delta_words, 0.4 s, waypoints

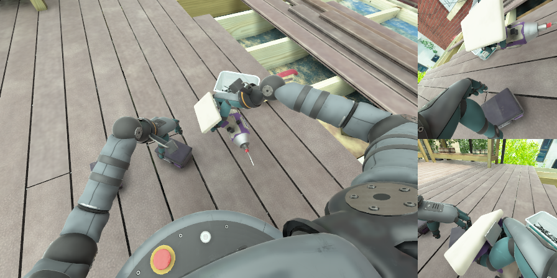R 7 480 389, -46 83 -33, -50 6 86, 20, tips 22 18 125, 21 58 123, 5 48 111, -12 53 114, -32 59 112. L -128 540 346, -2 100 2, -44 0 -90, 96, tips 15 8 124, 21 -102 125, 4 -102 125, -13 -103 122, -28 -102 104. Head -25 56. Camera 652, 0 83 56, 100 0 0

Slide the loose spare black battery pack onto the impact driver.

R right 1 up 3 away 1 tipright 1 close 15t498513499i500494498m500494494r500496497l508489497 L right 7 down 2 away 5 tipnear 1 ccw 1 tipright 2 open 1t500500500i500500500m500500500r500500500l500500500 E500500
